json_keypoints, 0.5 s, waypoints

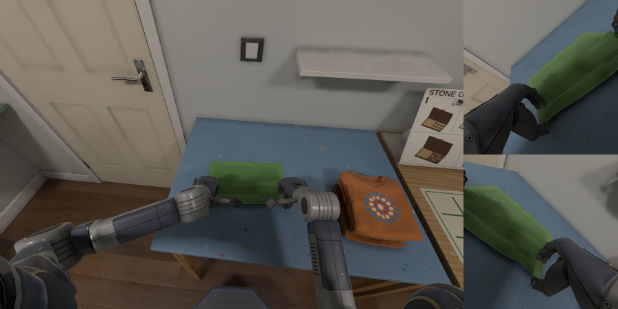R 444 -167 831, 5 1 -100, 100 7 5, 36, tips 15 21 124, 23 72 125, 6 72 125, -10 40 66, -21 39 60. L 439 83 832, 5 0 -100, -100 4 -5, 35, tips 15 -22 124, 24 -72 125, 6 -72 125, -10 -40 66, -22 -39 59. Base. Camera 110 3 1461, 64 2 -77, 4 -100 0
{"right": {"points": [437.9, -168.3, 951.3, 416.1, -169.3, 830.0, 471.8, -165.5, 832.9], "thumb": [14.7, 21.2, 124.1], "index": [23.5, 72.2, 125.1], "middle": [6.4, 72.0, 124.9], "ring": [-9.7, 40.1, 66.4], "little": [-21.4, 39.2, 59.9]}, "left": {"points": [433.0, 83.2, 952.0, 411.6, 84.2, 830.8, 466.3, 81.8, 833.5], "thumb": [15.2, -22.0, 124.4], "index": [23.8, -71.8, 125.5], "middle": [6.3, -71.8, 125.4], "ring": [-9.9, -40.3, 66.1], "little": [-21.6, -39.0, 59.3]}, "base": [0.0, 0.0, 0.000]}

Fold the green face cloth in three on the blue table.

{"right": {"points": [437.8, -168.0, 945.7, 415.9, -168.9, 824.3, 472.3, -165.2, 827.3], "thumb": [14.6, 20.9, 124.0], "index": [23.6, 72.2, 125.2], "middle": [6.3, 72.2, 125.0], "ring": [-9.8, 39.9, 65.8], "little": [-21.2, 39.3, 60.0]}, "left": {"points": [434.1, 84.0, 946.9, 411.3, 84.9, 825.6, 468.6, 82.2, 828.4], "thumb": [15.3, -20.4, 124.4], "index": [23.7, -72.7, 125.3], "middle": [6.3, -72.9, 125.3], "ring": [-10.0, -40.1, 66.1], "little": [-21.0, -39.2, 59.0]}, "base": [0.1, -0.2, 0.000]}
